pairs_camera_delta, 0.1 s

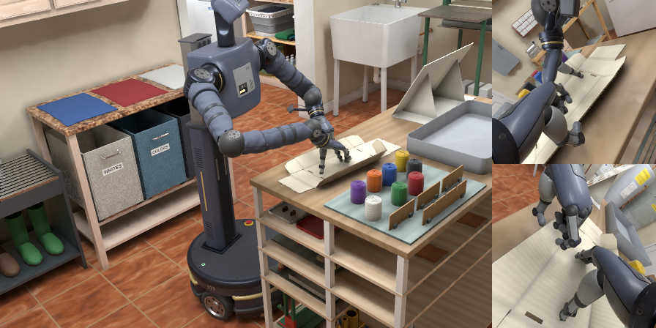R 332 4 2051, 13 89 44, 77 -38 52, 96, tips 8 -17 120, 20 107 124, -1 111 122, -13 108 121, -28 104 102. L 300 -55 2129, 12 96 26, -18 -24 95, 26, tips 16 -18 107, 16 -75 108, 6 -43 74, -10 -40 67, -22 -39 60. Base. Camera 973, -9 -89 -45

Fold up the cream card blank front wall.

R: position x=-5 y=+23 z=+13 rotation rx=+0.5 ry=-2.0 rz=+1.6 grip=-1 thumb thumb_x=+8 thumb_y=+6 thumb_z=+3 index index_x=+1 index_y=+0 index_z=+0 middle middle_x=+5 middle_y=-4 middle_z=+2 ring ring_x=+0 ring_y=+0 ring_z=+0 little little_x=+0 little_y=+0 little_z=+0 | L: position x=+13 y=-3 z=-17 rotation rx=-0.9 ry=+0.4 rz=-0.3 grip=-9 thumb thumb_x=-7 thumb_y=-9 thumb_z=-7 index index_x=+0 index_y=+0 index_z=+0 middle middle_x=+0 middle_y=+0 middle_z=-1 ring ring_x=+0 ring_y=+0 ring_z=+0 little little_x=+0 little_y=+0 little_z=+0 | base forward=+0 left=+0 turn_left=+0.0
